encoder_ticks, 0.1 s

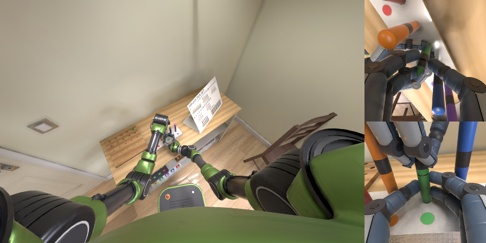R joints -19 3 53 113 -54 -37, 543 49 66, 88 46 -11, 46 -89 0, 8, tips 0 -14 145, 12 11 146, -12 11 146. L joints -21 12 87 -9 -66 -165, 552 49 111, -12 2 -99, 98 -13 -12, 6, tips 0 12 145, 12 -15 147, -12 -7 145. Torso joints 747. Base. Camera 103 -11 939, 53 -8 -84, -15 -99 0
1829,2078,2646,3329,1433,1632,8,0,-14,145,12,11,146,-12,11,146,1803,2182,3033,1950,1295,168,6,0,12,145,12,-15,147,-12,-7,145,747,0,0,2048

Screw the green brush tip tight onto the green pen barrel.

1829,2077,2647,3329,1433,1632,0,0,9,134,12,-7,137,-12,-10,135,1796,2180,3035,1896,1278,277,14,0,16,145,12,-19,147,-12,-12,146,747,0,0,2048
